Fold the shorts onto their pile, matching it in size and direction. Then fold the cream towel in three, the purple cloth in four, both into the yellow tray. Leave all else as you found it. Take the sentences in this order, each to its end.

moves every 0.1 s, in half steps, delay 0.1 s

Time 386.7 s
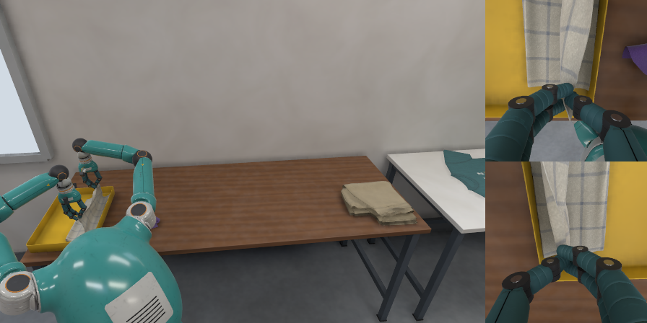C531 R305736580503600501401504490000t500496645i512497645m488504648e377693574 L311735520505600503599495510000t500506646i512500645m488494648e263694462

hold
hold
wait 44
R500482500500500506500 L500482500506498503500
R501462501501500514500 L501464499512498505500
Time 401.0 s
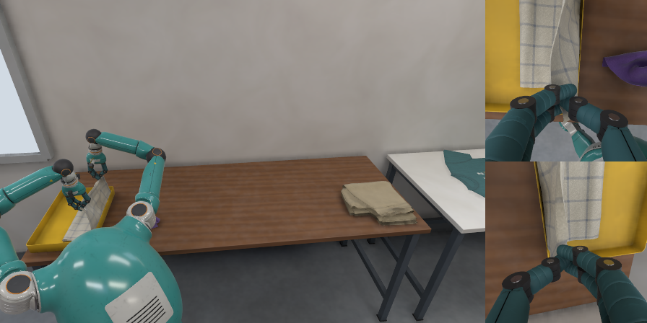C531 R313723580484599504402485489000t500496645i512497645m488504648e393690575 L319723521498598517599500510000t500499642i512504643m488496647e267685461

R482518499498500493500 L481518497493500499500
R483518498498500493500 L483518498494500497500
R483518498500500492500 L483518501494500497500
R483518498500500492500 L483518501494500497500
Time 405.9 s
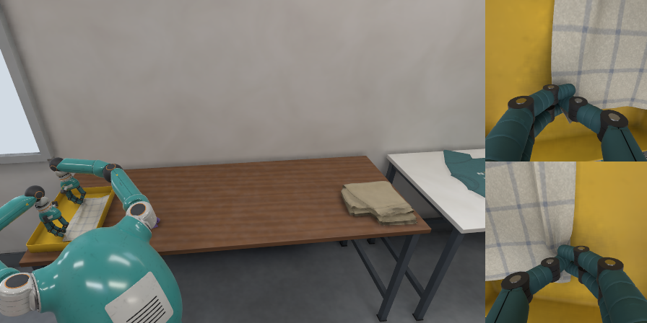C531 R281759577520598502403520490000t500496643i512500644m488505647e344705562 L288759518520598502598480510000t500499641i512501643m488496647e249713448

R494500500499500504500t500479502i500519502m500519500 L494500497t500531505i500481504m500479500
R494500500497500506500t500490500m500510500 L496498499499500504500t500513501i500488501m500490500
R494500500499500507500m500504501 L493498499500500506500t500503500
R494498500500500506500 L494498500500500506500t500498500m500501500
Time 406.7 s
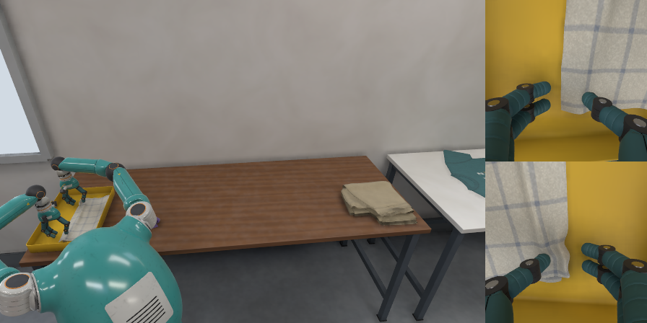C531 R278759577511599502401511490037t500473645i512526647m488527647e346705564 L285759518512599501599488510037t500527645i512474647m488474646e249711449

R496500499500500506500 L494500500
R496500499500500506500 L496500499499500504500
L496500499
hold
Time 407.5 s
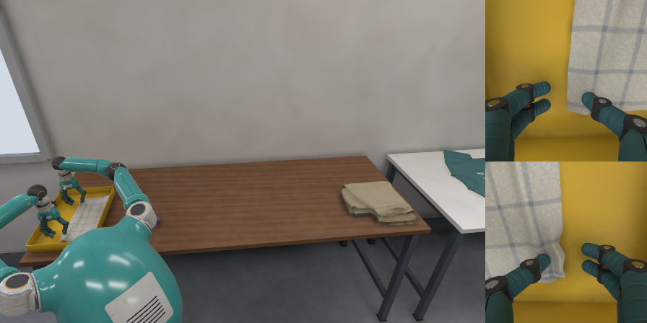C531 R277758577507600501401508490037t500473645i512526647m488527647e347705564 L283759517507600500599493510036t500527645i512474647m488474646e249710449

R497424500499504504500 L497424494500504503500
R504428501500510503500 L494426492500510506500
R514430499500518503500 L489430485500516506500e505450488
R527428497500524503500e529460507 L488430475499522504500e505440474
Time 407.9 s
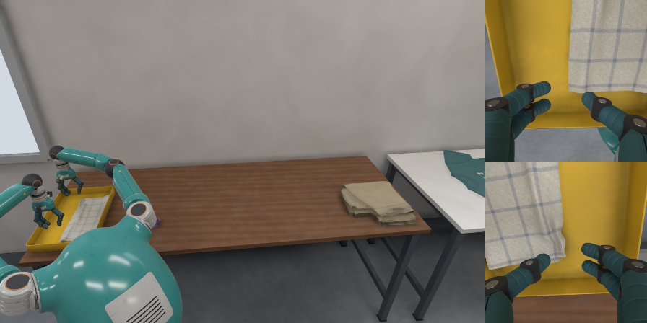C531 R277742577505600500400505495037t500473645i512526647m488527647e346699562 L282742516504600501600496505036t500527645i512474647m488474646e251702449

R538432494500524503500e542460514 L483432465499526504500e503438464
R546432494500524503500 L480432460500526503500e500442459
R551438492500524503500 L478438456500524503500e498450455
R551444489500526503500 L477444454500524503500e499454453
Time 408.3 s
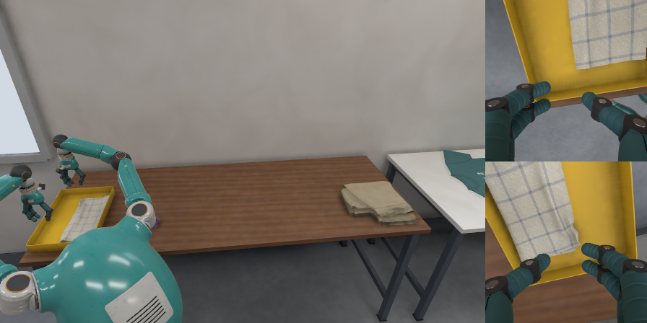C531 R286727576502600500401502514037t500473645i512526647m488527647e354690565 L277727509502600501599499486036t500527645i512474647m488474646e251689442

R550452487500526503500 L474452454497526503500e498466455
R549456482499528501500e549474509 L471458457499528501500e497478459
R546462474499528501500e547468502 L467464459499528501500e497478456
R545466466499530499500e544472502 L461466456499530501500e497480453
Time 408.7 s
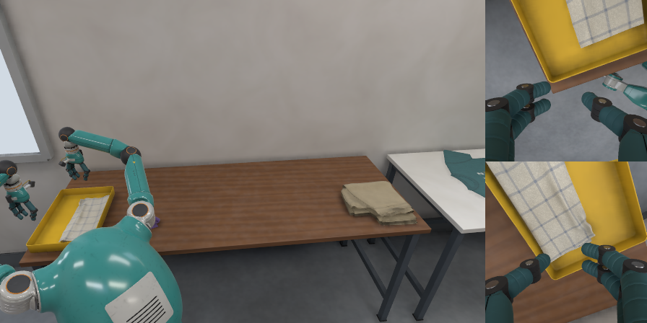C531 R296717572500600500406500534037t500473645i512526647m488527647e366685568 L271717499500600500594500467036t500527645i512474647m488474646e250682432

R549470455499530499500 L457468455500530500500e492492455
R550472448499530499500 L451474455500530500500e494492454
R551478441499532499500 L449480455499532501500e498490452
R548482438500530500500 L450482457499530501500e497496456
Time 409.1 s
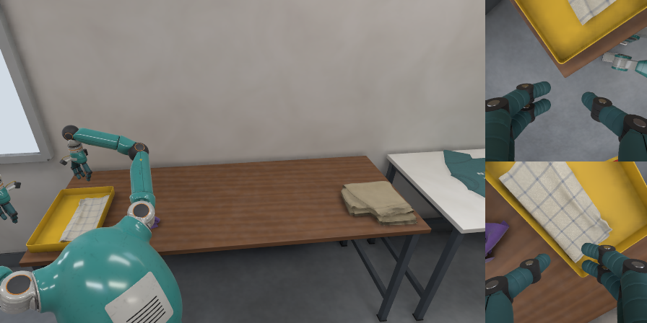C531 R307711562500600500416500554037t500473645i512526647m488527647e376680568 L261711489500600501584500446036t500527645i512474647m488474646e249679421

R531490460500518500500 L469490472500518500500
R511496488499506499500
L499500501
hold
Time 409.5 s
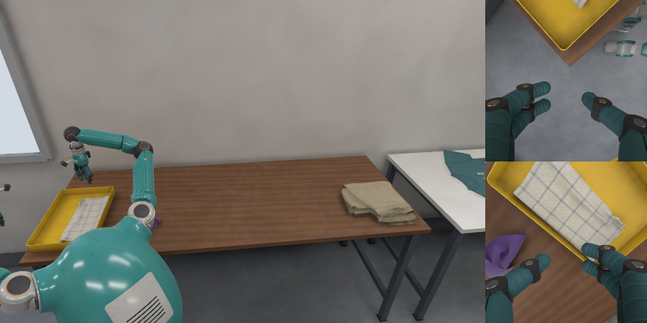C531 R312709555500600500423500563037t500473645i512526647m488526647e381678568 L256709485500600501578500437036t500527645i512474647m488474646e248678415

L500500500
hold
B499499497
B497496490
B495492479
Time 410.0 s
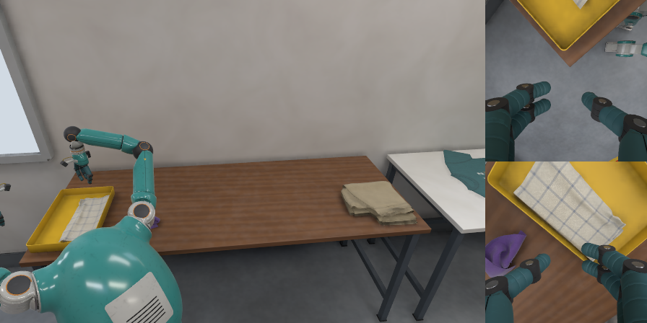C531 R313709555500600500423500563037t500473645i512526647m488526647e381678568 L256709485500600501578500437036t500527645i512474647m488474646e248678416

B491488467
B488484456
B485480447
B483477440
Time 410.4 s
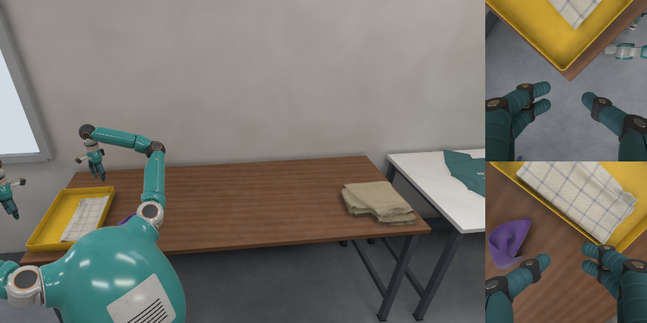C531 R330709562500600500429500570037t500473645i512526647m488526647e400678569 L267709497500600500571500430036t500527645i512474647m488474646e253678429

B481475432
B480474428
B479472425
B478471422
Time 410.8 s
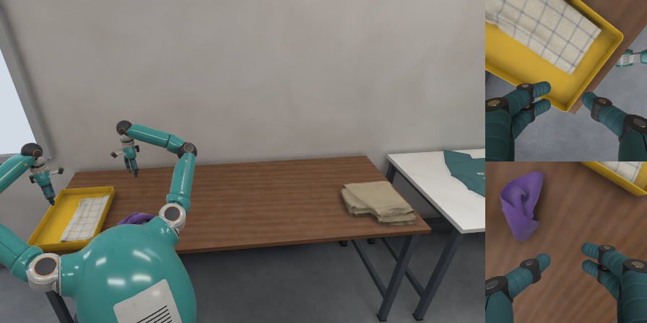C531 R375709572500600500447500585037t500473645i512526647m488526647e449678561 L299709523500600500554500416036t500527645i512474647m488474646e272678464

B477472421
B478473424
B479473427
B481475432
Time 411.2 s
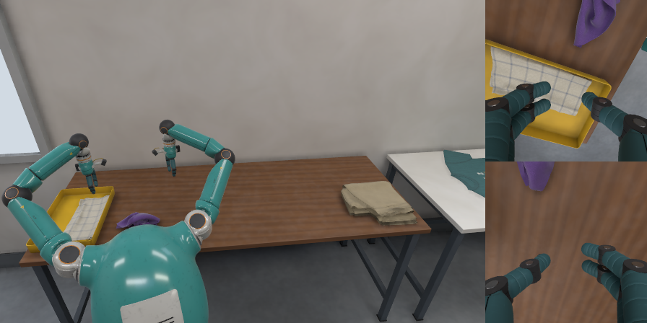C531 R417709572500600500465500594037t500473645i512526647m488526647e482678549 L332709540500600500535500406036t500527645i512474647m488474646e290678484

B483477437
B485480446
L496500499500500500500 B488483455
B491487465
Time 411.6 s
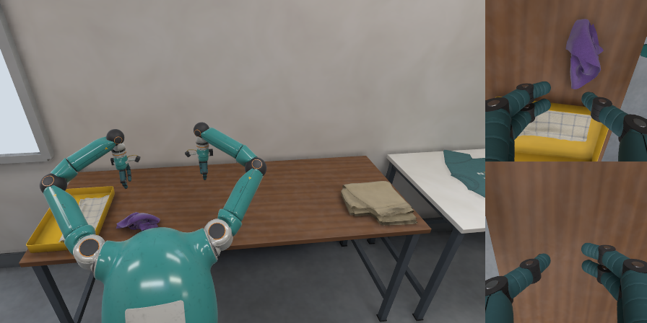C531 R454709564500600500484500599037t500473645i512526647m488526647e514678529 L365709549500600500517500401036t500527645i512474647m488474646e313678503

B494492476
B496496487
hold
R497500500
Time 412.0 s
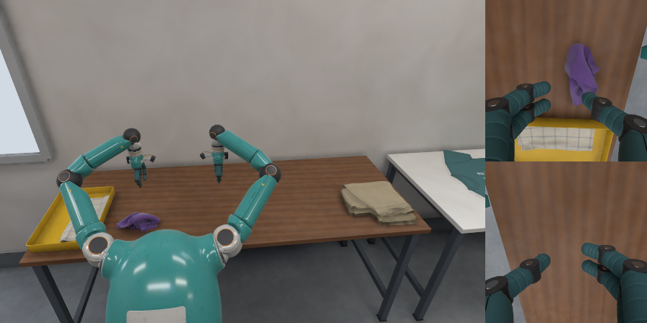C531 R469709559500600500492500600037t500473645i512526647m488526647e526678519 L379709551500600500509500400036t500527645i512474647m488474646e324678509

hold
hold
hold
R462500503 L477500492
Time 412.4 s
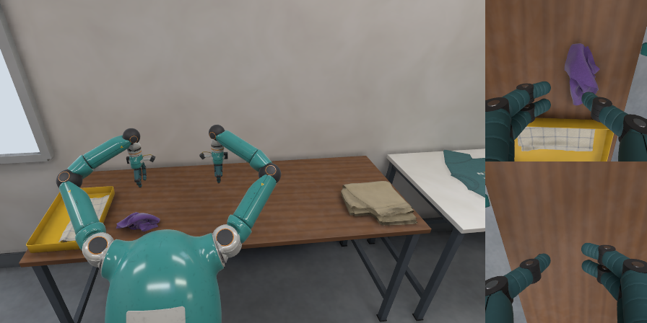C531 R468709559500600500492500600037t500473645i512526647m488526647e526678519 L378709551500600500509500400036t500527645i512474647m488474646e323678508

R424502506 L453502486
R407506507 L438502484
R410510507500498500500 L441502484
R415512506e434492524 L448502485
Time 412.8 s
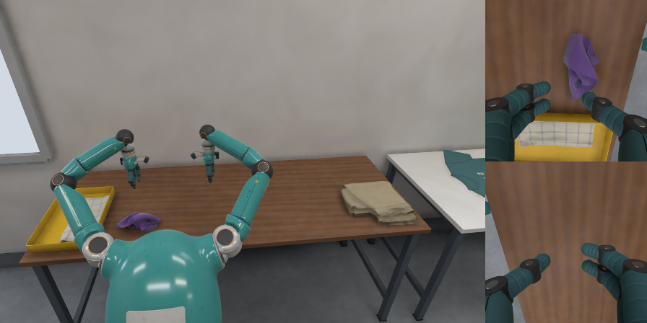C531 R455710560500600500492500600037t500473645i512526647m488526647e516677524 L370709549500600500509500400036t500527645i512474647m488474646e317680504

R417514505e434490518 L450504484
R417514502 L450504484500498500500
R418516501 L450504484
R419518499 L453504486
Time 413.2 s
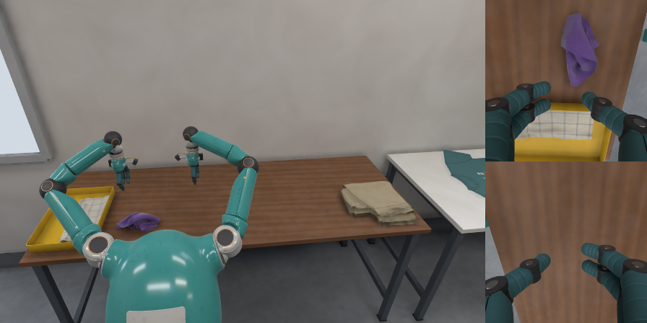C531 R435713561500600499491501600037t500473645i512526647m488526647e498676530 L357710545500600501510500400036t500527645i512474647m488474646e308683496

R421520498501498501500 L453506486e475506469
R422522496 L454506485e477504468
R423524495 L457506485
R425526493 L458508486499498501500
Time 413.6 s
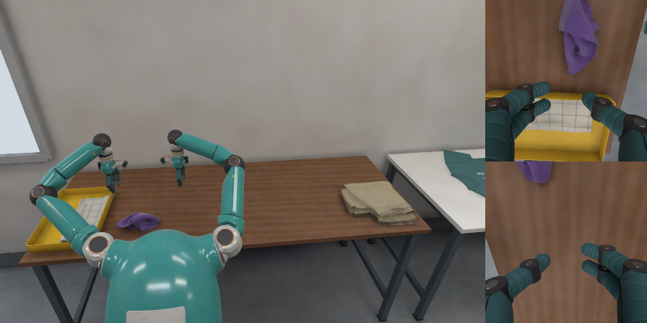C531 R420717561500600500490500599037t500473645i512526647m488526647e487676532 L348711542500600500510500400036t500527645i512474647m488474646e304684491

R425526493501500501500e436506498 L458508486
R428532493e438508497 L460508485
R427536490503500500500 L461510486
R430544490503500500500 L463514487
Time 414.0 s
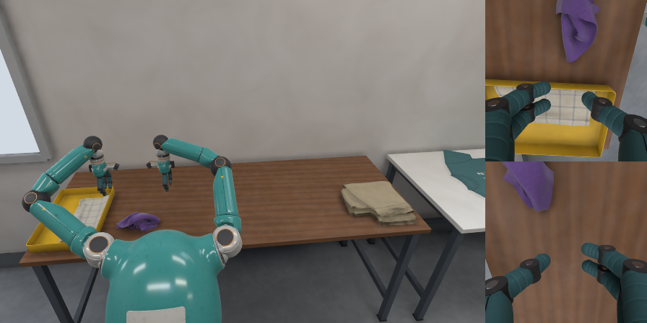C531 R403723560500600500490500599037t500473645i512526647m488526647e472678533 L339713539500600500510500401036t500527645i512474647m488474646e299687485

R430548490 L463516487
R433550490501500501500 L464514486
R433554490504500501500 L467516486
R434558489 L468518487
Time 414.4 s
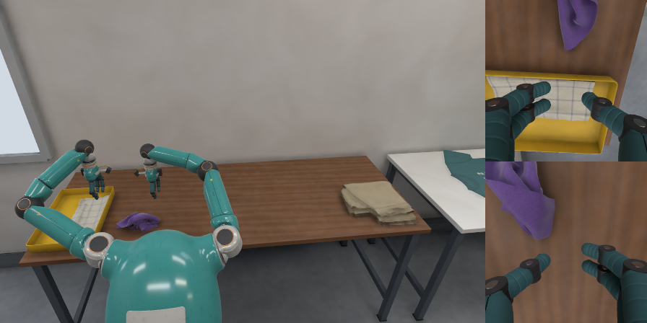C531 R388733558500600502490498599037t500473645i512526647m488526647e458684532 L331716536500600500510500401036t500527645i512474647m488474646e296690479

R440554488e446526485 L470516489
R464534492501500501500 L483510492
R487510496 L494504497
hold
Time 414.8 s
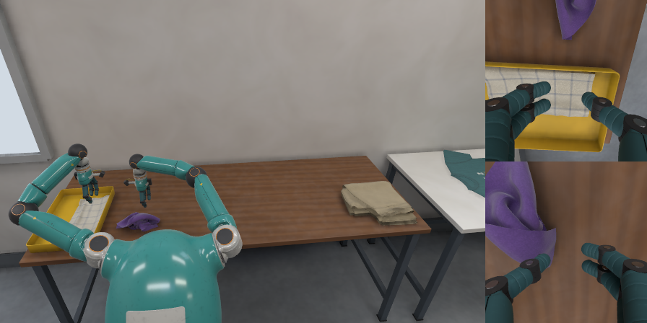C531 R376744555500600503490497599037t500473645i512526647m488526647e447690530 L325719534500600500510500401036t500527645i512474647m488474646e293691474

hold
R500510497t500497501i500503500m500502500
R498520493
R500524494
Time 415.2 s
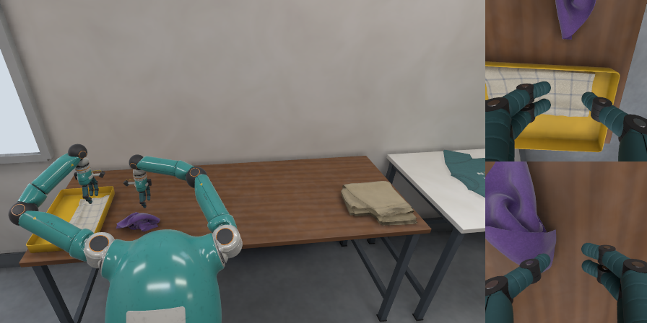C531 R376745555499600504490496599038t500472645i512527647m488527647e448690530 L325719534500600500510500401036t500527645i512474647m488474646e293691474

R500522497t500499500
R500524500
R500524503
R500524503
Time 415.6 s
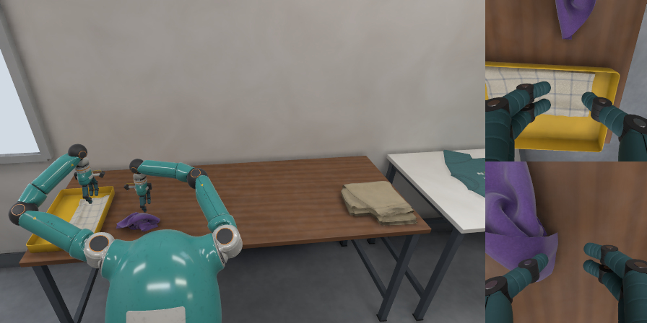C531 R376750555499600504490496599042t500470646i512529647m488528647e448692531 L325719534500600500510500401036t500527645i512474647m488474646e293691474

R500524503
R500524503
R500524503
R499524504
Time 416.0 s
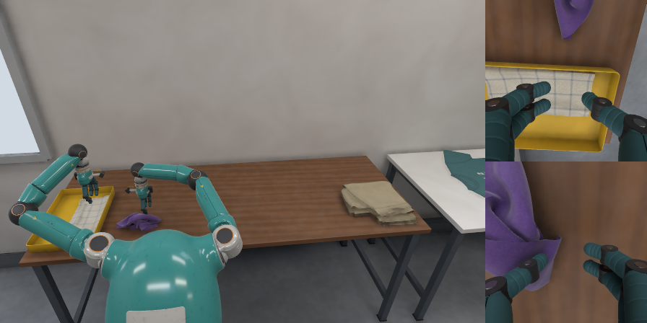C531 R376755555500600503490497599042t500470646i512529647m488528647e449695532 L325719534500600500510500401036t500527645i512474647m488474646e293691474

R499524504
R499524504
R499522504
R500512503
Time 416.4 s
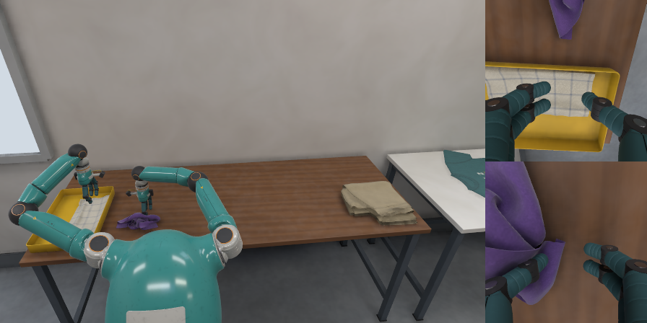C531 R376760556499600503490497599042t500470646i512529647m488528647e448698533 L325719534500600500510500401036t500527645i512474647m488474646e293691474

R501504501
hold
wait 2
R499502501
R500504503499500499500
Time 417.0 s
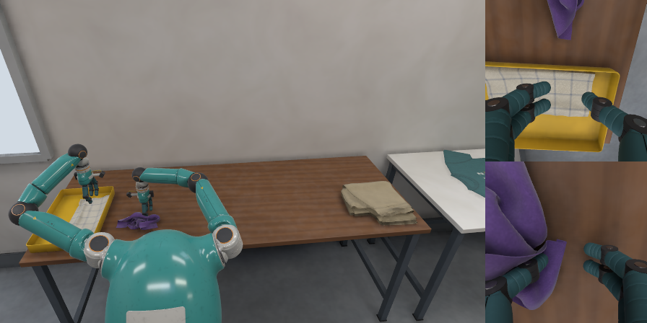C531 R376762556499600503490497599042t500470646i512529647m488528647e448699533 L325719534500600500510500401036t500527645i512474647m488474646e293691474

R500506503t500500499
R499504501497500500500
R499502501
hold
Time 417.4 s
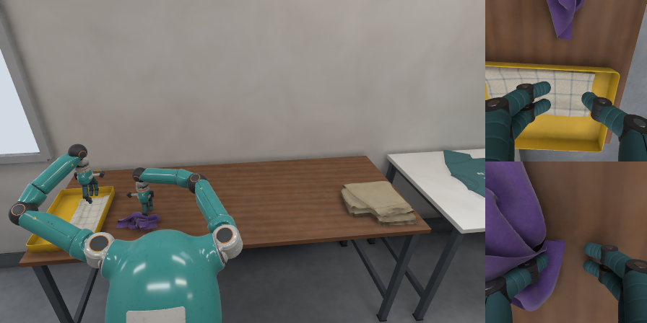C531 R376763557500600502490498599042t500470645i512529647m488528647e447700533 L325719534500600500510500401036t500527645i512474647m488474646e293691474

hold
R500502500
R500504500
R500506500t500500501
R500506500
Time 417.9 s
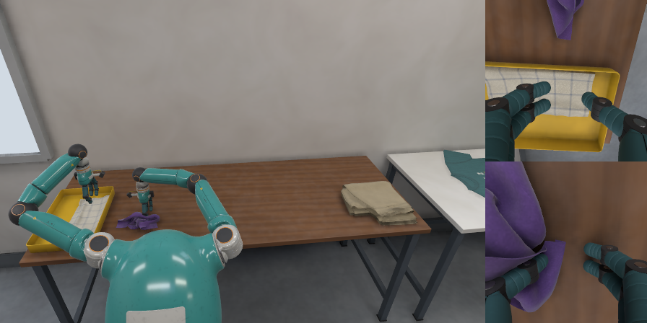C531 R376763557500600502490498599042t500470645i512529647m488528647e447701533 L325719534500600500510500401036t500527645i512474647m488474646e293691474

R500506500
hold
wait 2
Rt500504501i500494500m500494500
R500506500t500505500
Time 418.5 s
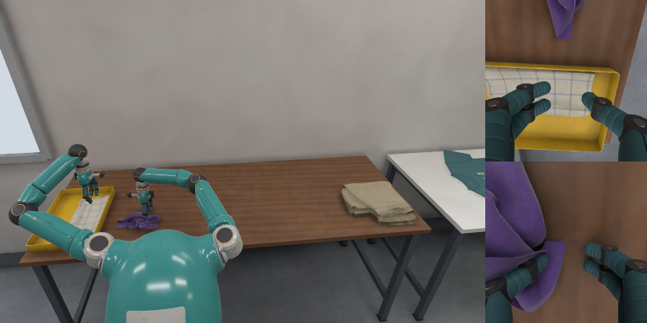C531 R376763557500600501490499599041t500471645i512529647m488528647e447701533 L325719534500600500510500401036t500527645i512474647m488474646e293691474

R501506499t500505500i500494500m500494500
R501506499t500505500i500494500m500494500
R501506499t500505500i500494500m500494500
R501506499503500500500t500505500i500494499m500494499
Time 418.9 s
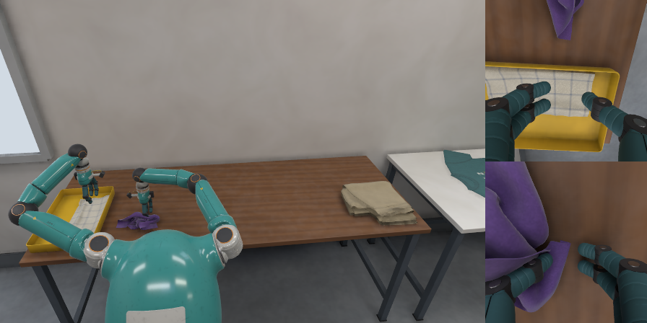C531 R376763556500600501490499599028t500476645i512521647m488520647e448701533 L325719534500600500510500401036t500527645i512474647m488474646e293691474

R500504500t500504500i500494499m500494499
R500504500t500504500i500495500m500494500
R500504497503500500500t500504500i500496500
Rt500504500i500496500m500495500
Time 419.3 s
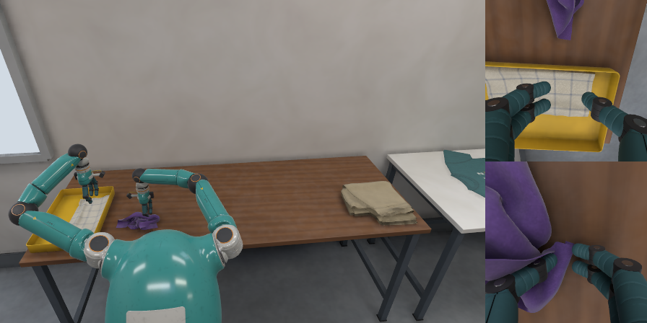C531 R376763556500600502490498599016t500481645i512515646m488514647e448700533 L325719534500600500510500401036t500527645i512474647m488474646e293691474

R501504499503500500500t500504501i500495500m500494500
R501504499503500500500t500503501m500494500
R501506499504500498500t500504501i500495500m500495500
R501506499504500498500t500505500i500495500m500494500
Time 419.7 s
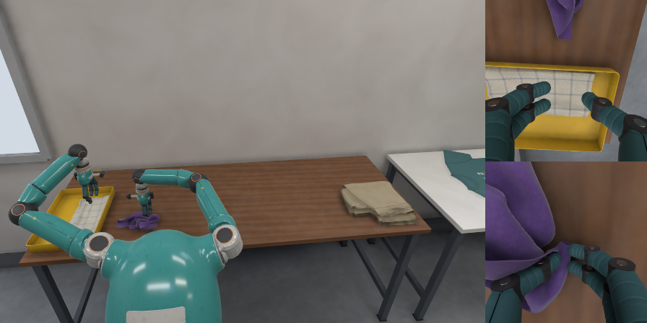C531 R376763555500600504490496599005t500486645i512510647m488507647e449700534 L325719534500600500510500401036t500527645i512474647m488474646e293691474

R501506499504500501500t500505500i500495500m500494500
R501506499504500501500t500505500i500495500m500494499
Rt500499500i500494500m500495499
Rt500501499i500498499m500496498
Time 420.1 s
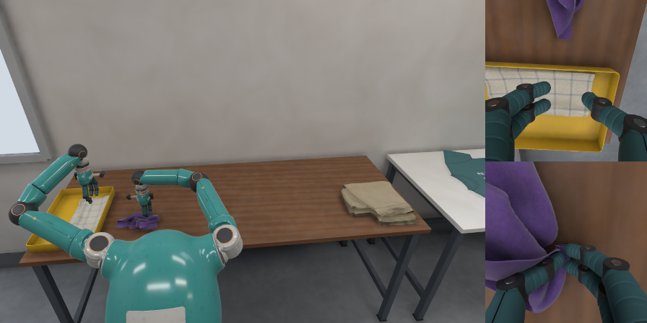C531 R376763554499600507490493599000t500490646i512506648m488505648e449699534 L325719534500600500510500401036t500527645i512474647m488474646e293691474

R500506500t500511495i500491495m500488495
Rt500521490i500484492m500482491
Rt500527485i500480489m500477487
R500506500
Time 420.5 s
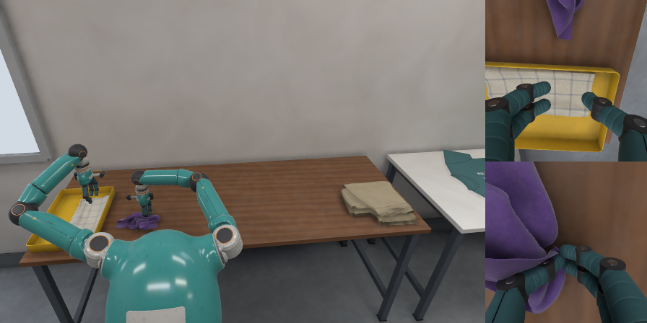C531 R376763554499600507490493599000t500492645i512498644m488504648e449699534 L325719534500600500510500401036t500527645i512474647m488474646e293691474

Ri500489493
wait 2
R501488501
R503470500497500500500
R501458499496500502500
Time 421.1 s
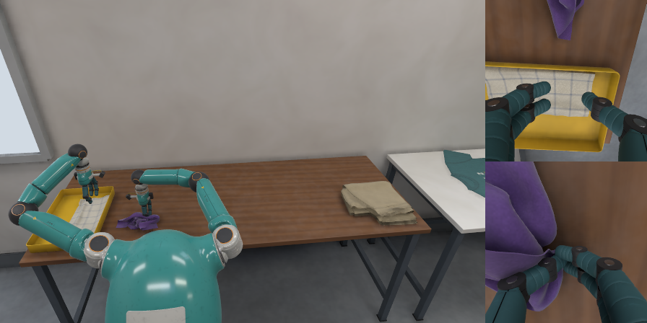C531 R376761554500600507490493599000t500493645i512496643m488504648e449698534 L325719534500600500510500401036t500527645i512474647m488474646e293691474

R501458499496500499500
R503460500496500499500
R504462498
R510462495497500500500
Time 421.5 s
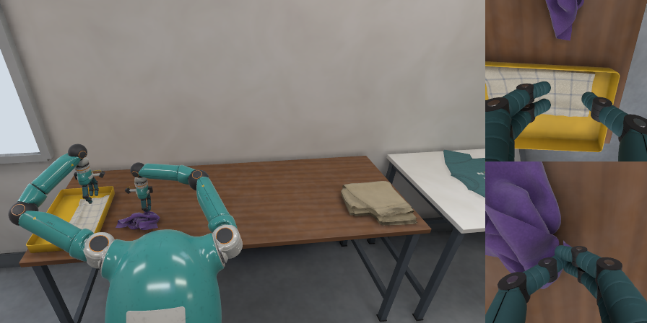C531 R377753554500600504490496599000t500493644i512495643m488504648e449695533 L325719534500600500510500401036t500527645i512474647m488474646e293691474

R514464494
R518466492497500500500
R521466489497500500500
R525466488496500499500e524476500
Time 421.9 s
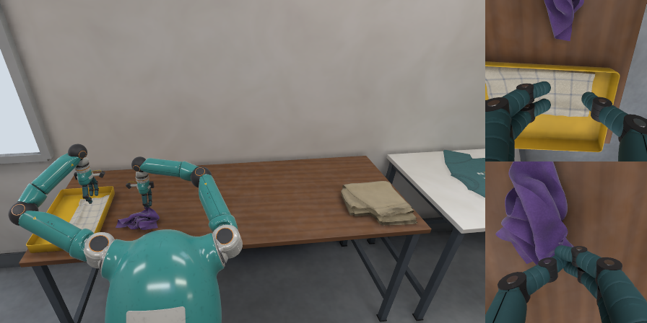C531 R380745552499600502490498599000t500493644i512495643m488504648e452691533 L325719534500600500510500401036t500527645i512474647m488474646e293691474

R525470488e524478500
R515482492e516488501
Re504494498
hold
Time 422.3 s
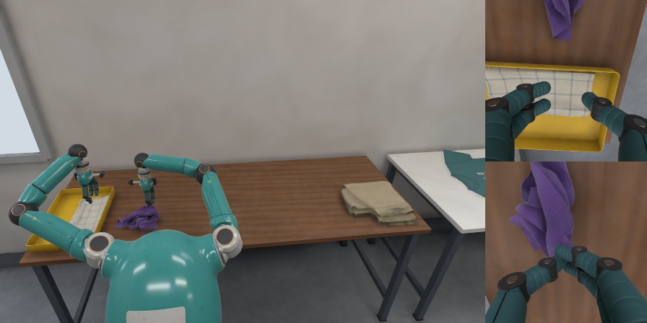C531 R384740550500600500490500599000t500493644i512495643m488504648e457687533 L325719534500600500510500401036t500527645i512474647m488474646e293691474

hold
hold
hold
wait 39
R511494497 L501504501
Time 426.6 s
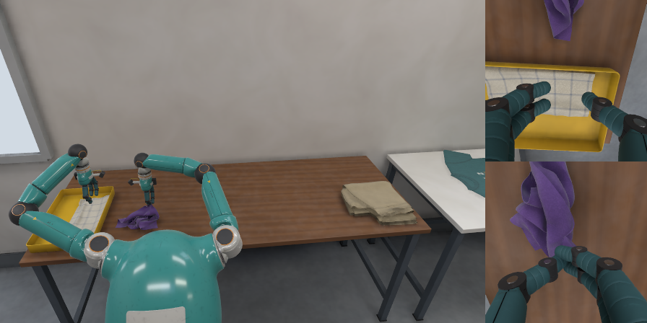C531 R384740550500600500490500599000t500493644i512495643m488504648e457687533 L325719534500600500510500401036t500527645i512474647m488474646e293692474

R522488496 L503510503
R525486496 L504512504
R525486496 L503512506
R527486495 L503512506
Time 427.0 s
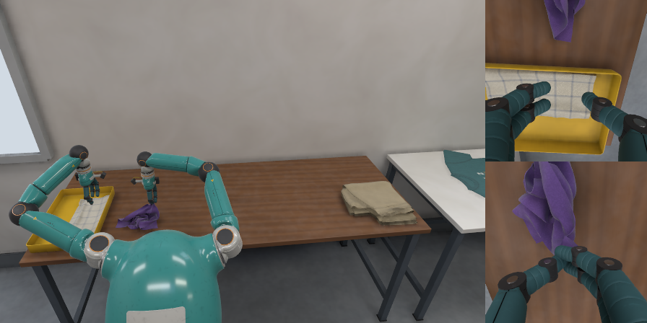C531 R388737549500600500490500599000t500493644i512495643m488504648e461686534 L326721535500600500510500401036t500527645i512474647m488474646e293692474

R527484495 L504512504
R524484495 L504510504
R524486495 L502510504
R525486496 L502512504
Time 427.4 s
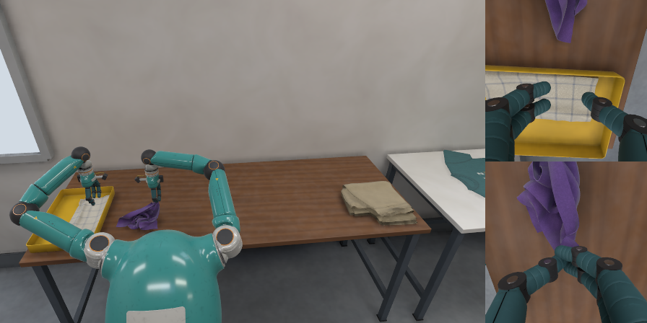C531 R394734548500600500490500599000t500493644i512495643m488504648e467684534 L327723536500600500510500401036t500527645i512474647m488474646e293692475

R525486496 L504512504
R525486496 L504512504
R524486495 L503510503
R514490497 L501506501
